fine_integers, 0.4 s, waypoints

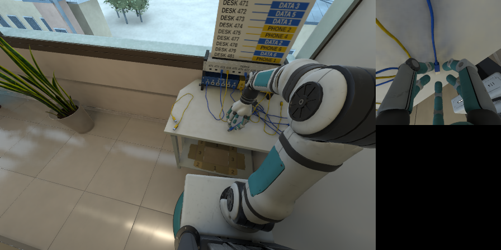R 453 -27 46, -22 11 -97, -92 31 25, 38, tips 0 -27 146, 26 -8 146, 16 21 147, -16 22 147, -26 -8 146. Base. Camera 14 193 616, 58 5 -81, 9 -100 0
45287,-2738,4634,17417,-24476,-3357,3752,0,-2687,14646,2601,-806,14643,1585,2146,14658,-1551,2178,14654,-2583,-834,14642,0,0,0

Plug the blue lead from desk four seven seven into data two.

45154,-2744,1825,17266,-24408,-3377,3729,0,-2736,14643,2612,-801,14639,1596,2150,14654,-1554,2166,14652,-2591,-844,14639,7,-3,-1
